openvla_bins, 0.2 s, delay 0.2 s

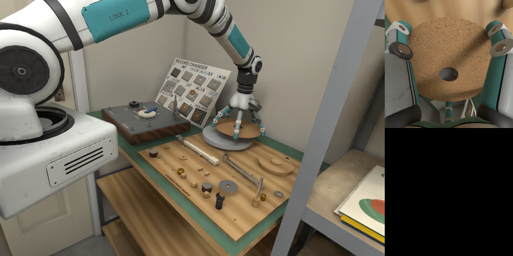R 187 -2 916, -8 91 41, -83 -29 48, 158, tips 0 -104 138, 98 -32 138, 60 83 139, -60 83 139, -98 -32 138. Base. Camera 436, 8 -91 -41

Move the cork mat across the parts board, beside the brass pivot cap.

127 122 122 128 128 128 255 128 128 128 128 128 128 128 128 128 128 128 128 128 128 128 128 128 128
